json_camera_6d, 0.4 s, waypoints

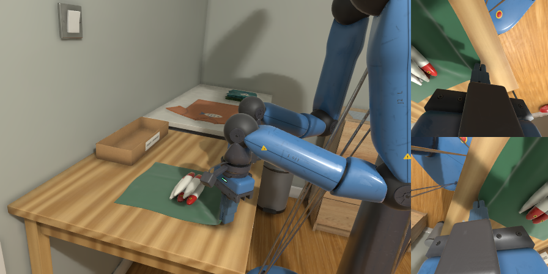R 105 131 881, -11 93 36, -92 5 -40, 2. L 52 193 699, -11 93 36, 56 36 -75, 2. Base. Camera 1220, 11 -93 -36
{"right": {"position": [0.105, 0.131, 0.881], "rotation": [0.388, 0.372, -0.843, -0.915, 0.050, -0.399], "gripper": 0.002}, "left": {"position": [0.052, 0.193, 0.699], "rotation": [0.823, -0.118, 0.556, 0.557, 0.357, -0.750], "gripper": 0.002}, "base": [0.000, 0.000, 0.000]}

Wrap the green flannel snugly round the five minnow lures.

{"right": {"position": [0.091, 0.091, 0.872], "rotation": [0.138, 0.360, -0.923, -0.981, -0.076, -0.176], "gripper": 0.000}, "left": {"position": [0.037, 0.151, 0.689], "rotation": [0.649, -0.203, 0.734, 0.751, 0.323, -0.575], "gripper": 0.000}, "base": [0.000, 0.000, 0.000]}
